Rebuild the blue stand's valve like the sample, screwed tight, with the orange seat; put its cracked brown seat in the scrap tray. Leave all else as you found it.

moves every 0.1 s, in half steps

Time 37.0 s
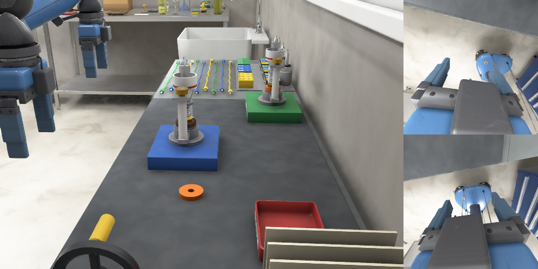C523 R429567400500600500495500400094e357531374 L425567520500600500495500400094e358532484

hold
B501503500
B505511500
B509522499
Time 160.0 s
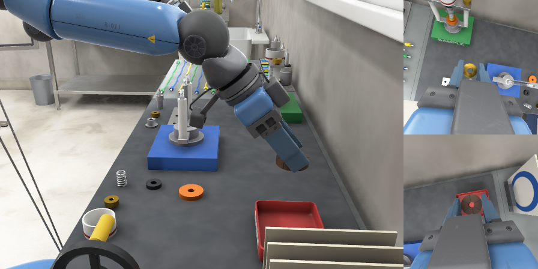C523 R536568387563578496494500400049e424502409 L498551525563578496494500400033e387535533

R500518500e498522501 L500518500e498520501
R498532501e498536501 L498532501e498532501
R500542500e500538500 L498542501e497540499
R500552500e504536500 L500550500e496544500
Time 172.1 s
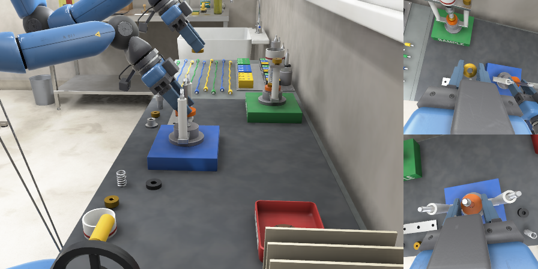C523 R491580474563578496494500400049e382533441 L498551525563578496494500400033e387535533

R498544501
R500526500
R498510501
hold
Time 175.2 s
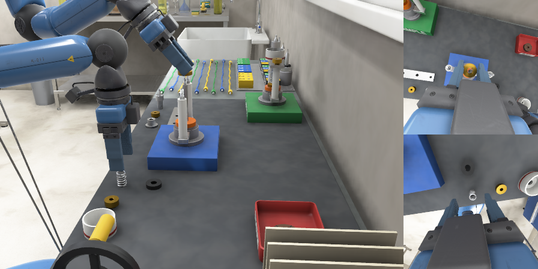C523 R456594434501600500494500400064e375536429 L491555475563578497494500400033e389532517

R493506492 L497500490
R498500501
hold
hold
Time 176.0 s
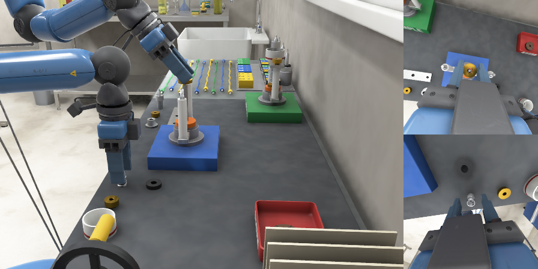C523 R456601434500600500494500400041e376536429 L491560474563578496494500400033e388533517

R498514501 L498534501
L498542501
L500560500
L500568500
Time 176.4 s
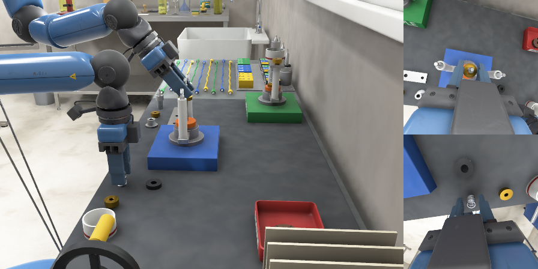C523 R456603434500600500494500400037e376536429 L491571474563578496494500400033e387533518

L500566500
L500556500
R500500500 L500540500
L500524500
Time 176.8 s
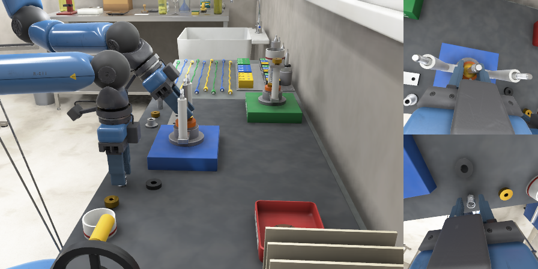C523 R456603434500600500494500400037e376536429 L491583474563578496494500400033e386534518

hold
hold
R500500500500500500478 L500502500500500500515
hold
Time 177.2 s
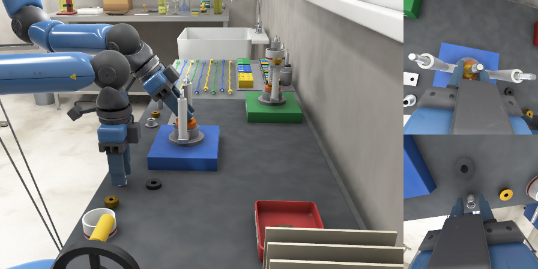C523 R456603434500600500494500400037e376536429 L491583474563578496494500400033e386534519

hold
hold
hold
R500498500500500500492
L499498498
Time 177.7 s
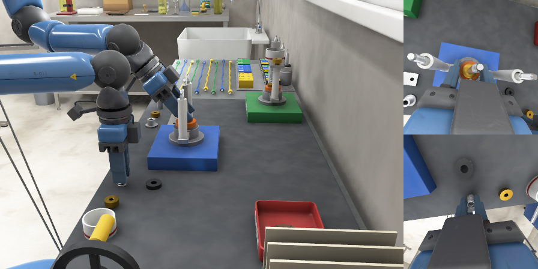C523 R456603434500600500494500400019e376536429 L491583474563578496494500400048e386534518

L481484500
L458468504
R499478503 L439458506
R501452506 L429450510
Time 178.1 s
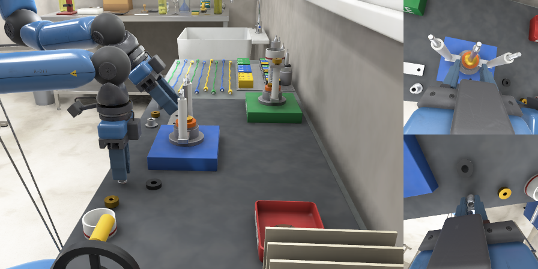C523 R456599434500600500494500400019e376536429 L481576475563578496494500400048e380536522

R512432516 L437458523500500507500
R526424531 L454476539502500515500
R534422542 L469496561502500522500
R541422545 L477512579502500531500
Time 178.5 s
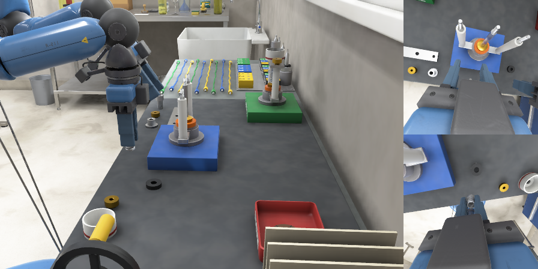C523 R462582441501600500494500400019e382535431 L471572485552585496494500400048e373538527

R542420547 L480528584503500536500
R540420548 L479540582503500536500
R540420551501500497500 L477552579504500537500
R541424553501500495500 L477560574504500537500
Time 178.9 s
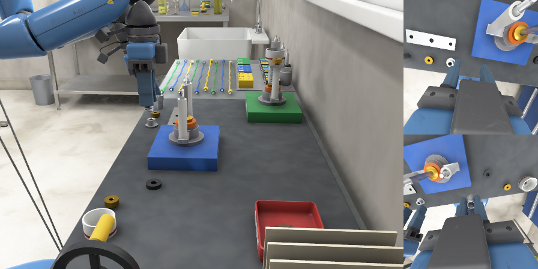C523 R471564453502600500494500400019e394529435 L466582503526597498493500400048e375538529

R547434556501500495500 L477564572503500536500
R553444562 L480562568503500533500
R556460567501500502500 L483552554502498527500
R555476570499500505500 L490536538502498520500
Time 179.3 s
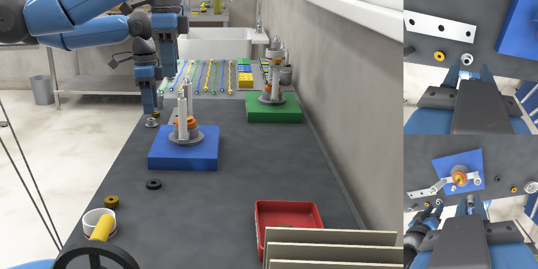C523 R483554467502600500494501400019e407520443 L462594517503600499494499400048e380537531

R544488558499500505500 L493518520502500511500
R531494540
R514498520 L497498499
hold
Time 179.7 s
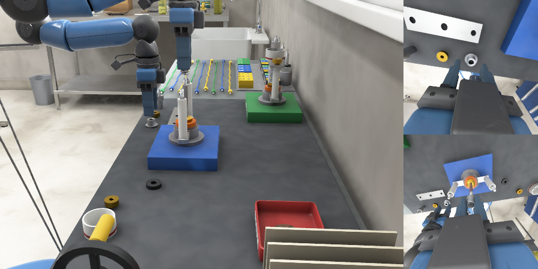C523 R489553474500600500494500400019e415512449 L461596519500600500494500400048e382536531

R499500498
hold
L501502502500500500492
R500510500 L501518502
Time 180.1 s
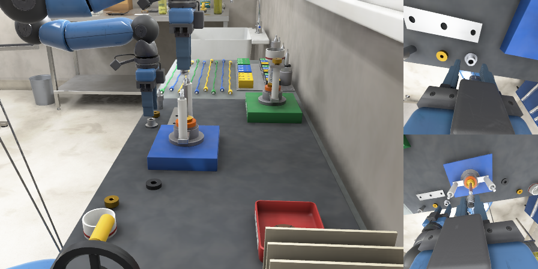C523 R489553474500600500494500400019e415512449 L461597518500600500494500400048e382536531

R500520500 L500538500
R500526500 L499540498
R499528498 L499532498
R497530499 L500518500
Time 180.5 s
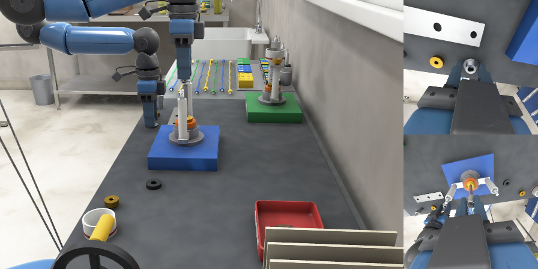C523 R489559474500600500494500400019e414513448 L461605518500600500494500400040e383536531

R500534500
R500546500
R500560500
R500562500
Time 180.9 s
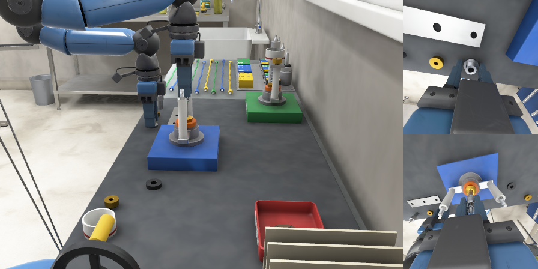C523 R489571474500600500494500400019e413513448 L461605518500600500494500400040e383536531

R500552500
R498538501
R498524501
R500512500
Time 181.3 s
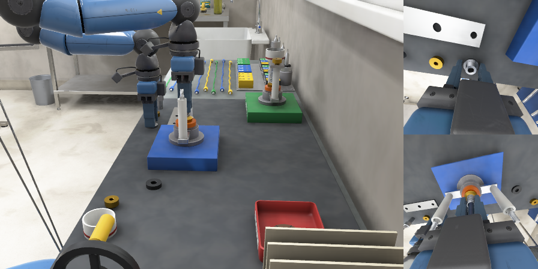C523 R489579474500600500494500400019e413514448 L461605518500600500494500400040e383536531

R500502500
hold
hold
R500500500500500500530 L500500500501500502478
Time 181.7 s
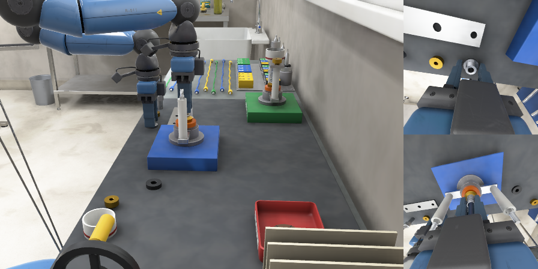C523 R489579474500600500494500400019e413513448 L461605518500600500494500400040e383536531

hold
L500498500500500500500
hold
L500500500
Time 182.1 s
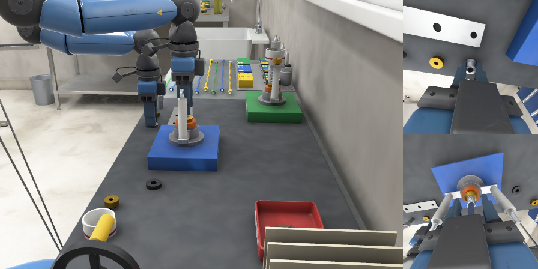C523 R489579474500600500494500400049e413513448 L461605518500600500494500400023e383536531

hold
R499490498
R500466500 L499500498500500500492
R500442500
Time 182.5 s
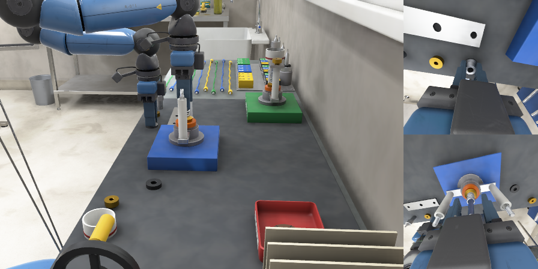C523 R489574474500600500494500400049e413514448 L461605518500600500494500400023e383536531

R500426500
R499422498 L500490500
R497428495 L501466497
R494442485 L507442489
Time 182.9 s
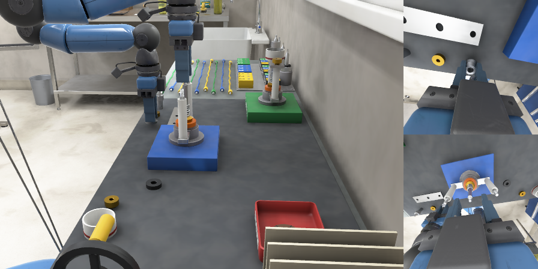C523 R488557473500600500494500400049e413513448 L461600518500600500494500400023e383536531

R489464469 L517428474
R479486449 L525420460
R471510429 L530418449
R470530418 L531420447
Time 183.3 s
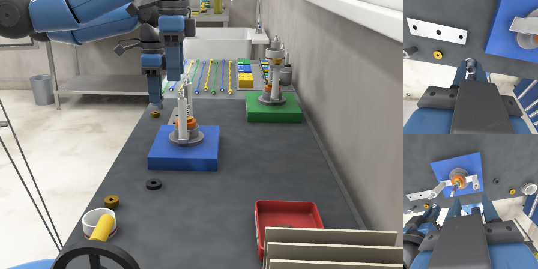C523 R483556461500600500494500400049e410518443 L467582509500600500494500400023e389534528

R471552424 L531420447
R475568434 L531420447
R479580445 L533422446
R480586451 L536428444499500498500
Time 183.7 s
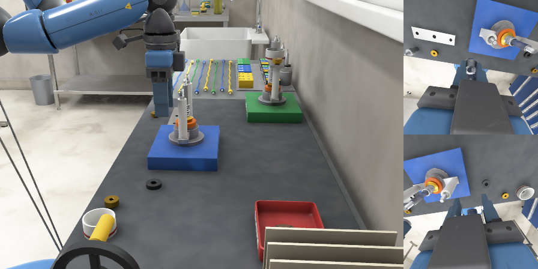C523 R478572446500600500494500400049e401525435 L475565496500600500494500400023e400529522

R481586453 L543438435
R481586453 L545450427
R481582453 L546466424
R484572458 L542482431
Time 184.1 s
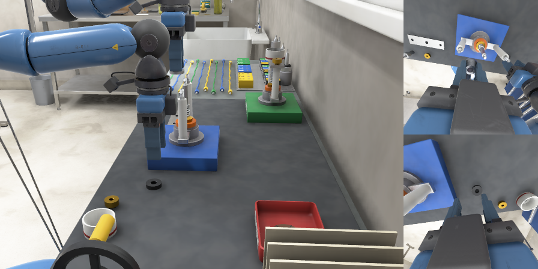C523 R474591436500600500494500400049e395529431 L485555480500600500494500400023e413519512

R487554470 L531492447498500501500
R492532482 L520498467
R496512493 L508500486
hold
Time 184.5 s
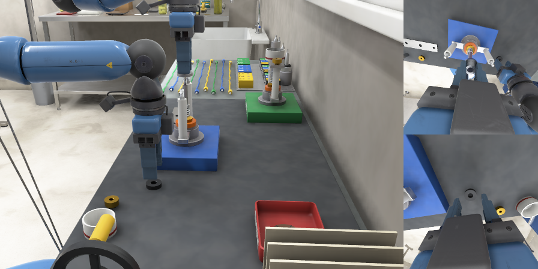C523 R473598432500600500494500400049e393530429 L489555474500600500494500400023e418513508

L499498503
hold
hold
hold
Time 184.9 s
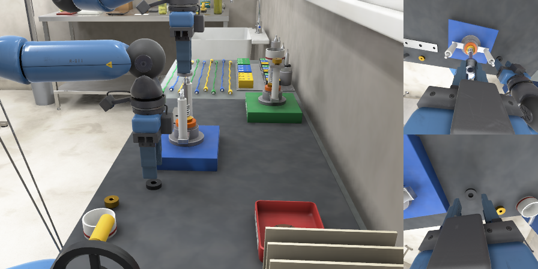C523 R473597432500600500494500400049e393530429 L489555474500600500494499400023e418513508

L499498498
hold
hold
R498520501 L500510500
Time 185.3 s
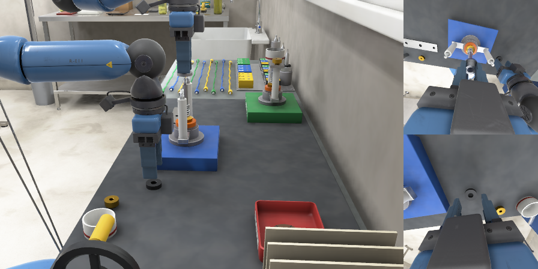C523 R473598433500600500494500400049e393530429 L489555474500600499494499400023e418513508

R498542501 L500522500
R500540500 L500528500
R502528499 L500528500
R500514500 L500532500
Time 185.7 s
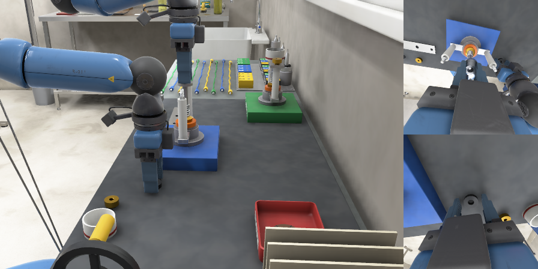C523 R473606433500600500494500400049e395529429 L489561474500600500494500400023e417513508

R497504499 L500534500
L499542498
L500544500
L500536500
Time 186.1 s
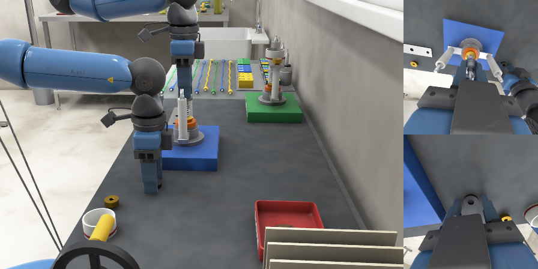C523 R473606433500600500494500400049e395529429 L489571474500600500494500400023e416514508

R500500500 L499522498
L501508497
hold
hold
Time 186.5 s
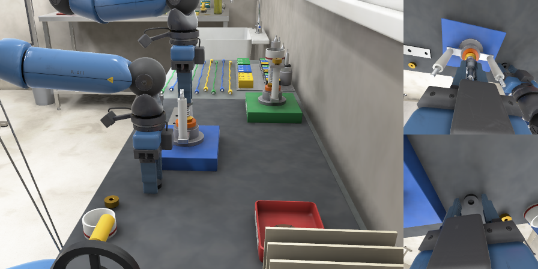C523 R473606433500600500494500400049e395529429 L489573474500600500494500400023e416514508

hold
hold
hold
R502500499
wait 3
L500500500
hold
hold
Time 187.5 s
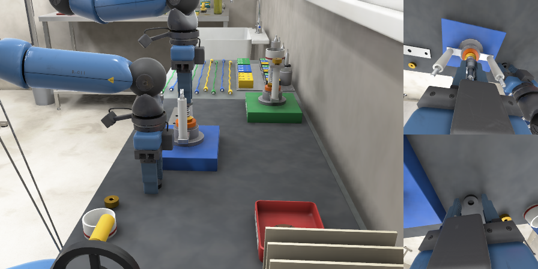C523 R473606432500600500494500400049e395529429 L489573474500600500494500400023e416514508

hold
R500498500500500500478 L499500498500500500534
hold
hold
hold
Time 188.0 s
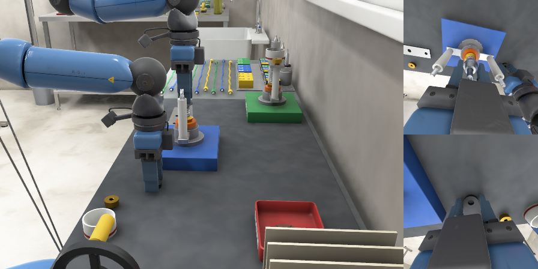C523 R473606432500600500494500400034e395529429 L489573474500600500494500400042e416514508

hold
hold
R500490500 L501488502
R501466502500500500492 L501462502
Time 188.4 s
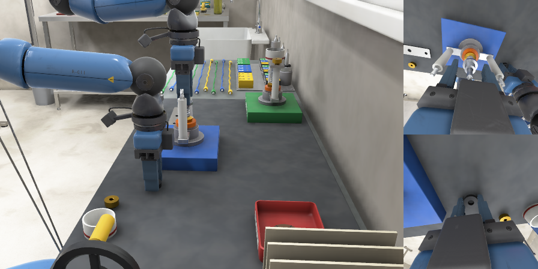C523 R473605432500600500494500400033e395529429 L489572474500600500494500400057e416514508

R502442508 L500438500
R506422518 L498422501
R509410527 L497424507500504500500
R513408534 L496442521500514500500
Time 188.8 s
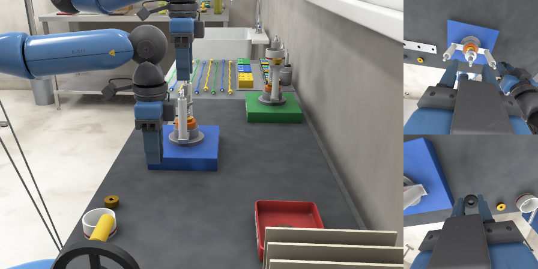C523 R474589436501600500494500400033e394529430 L489556475501600499492499400057e417513508

R515410537 L493466544502526499500
R514410538 L491490571501540497500
R516412542 L488514589501552497500
R519418552 L483536594501560502500
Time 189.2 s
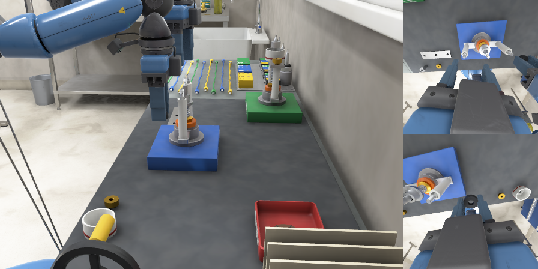C523 R478569445500600500494500400032e400526434 L487553489502600499464500407057e414519515

R522428561 L484554591502562503500
R528448574 L488568582502562503500
R532468581 L488576574503562501500
R533484583 L487578573502560499500
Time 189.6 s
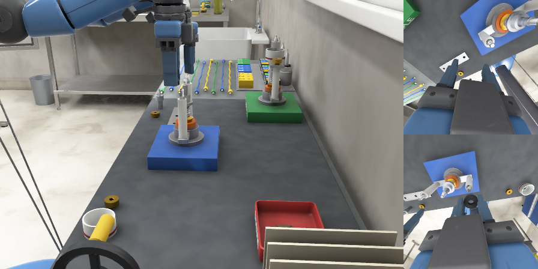C523 R484557461500600500494500400032e409519442 L484568507500600500425500434057e407525524

R531496575 L487578573500560500500
R522500557 L489578572500560500500
R512500535 L489576572502558499500
R505500516 L488574570502558499500
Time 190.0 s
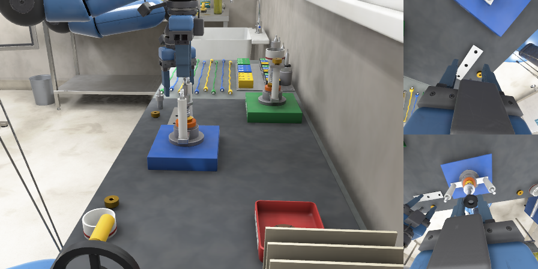C523 R489556474500600500494500400032e414513448 L481586524500600500403500474057e402529531

L487566561500552500500
L492548545500540500500
L496530528502526499500
L498514513
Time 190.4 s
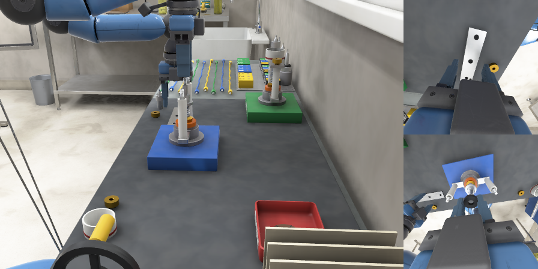C523 R489556474500600500494500400032e414512448 L479597534500600500400500506057e400530535

hold
hold
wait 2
R498498501
L499498503
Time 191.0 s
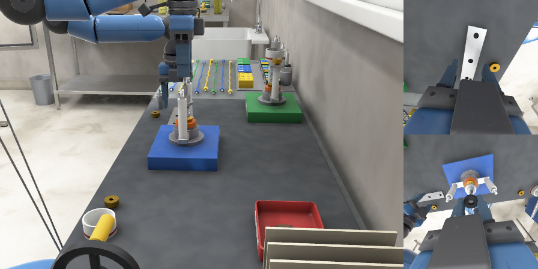C523 R489556474500600500494500400032e414512448 L479597535500600500400500506057e400530535

hold
hold
L499500498
hold
R500504500 L500508500
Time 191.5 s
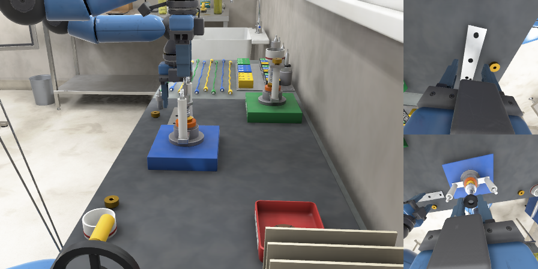C523 R489556474500600500494500400032e414512448 L479597535500600500400500506057e400530535

R500516500 L500528500
R500528500 L500540500
R500532500 L500536500
R500530500 L500524500
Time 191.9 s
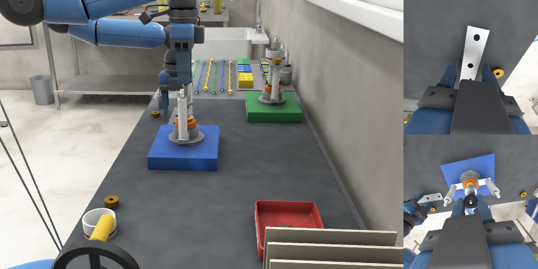C523 R489562474500600500494500400032e414513448 L479605535500600500400500506057e401529535

R500526500 L500510500
R500522500
R499520498
R499516498
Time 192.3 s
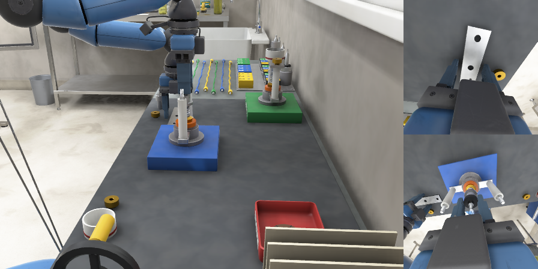C523 R489567474500600500494500400032e413513448 L479606535500600500400500506057e401529535

R498508501
hold
hold
R500500500500500500517 L500500500500500500478
hold
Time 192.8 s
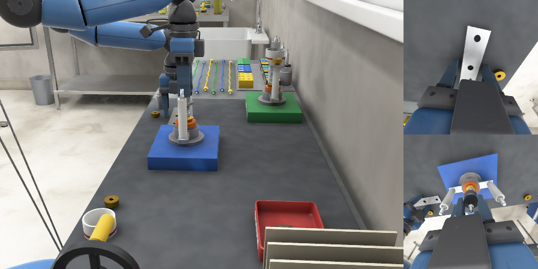C523 R489568474500600500494500400032e413514448 L479606535500600500400500506057e401529535

hold
hold
L500500500500500500492
hold
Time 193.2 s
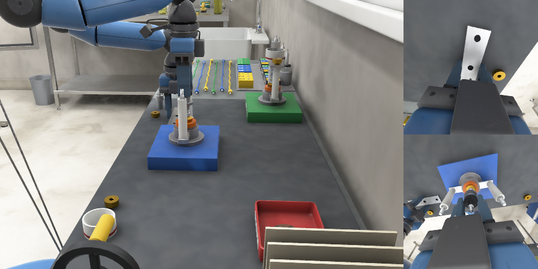C523 R489568474500600500494500400038e413514448 L479606535500600500400500506040e401529535

hold
R500500500
R500498500 L500498500
R500478500 L499478498
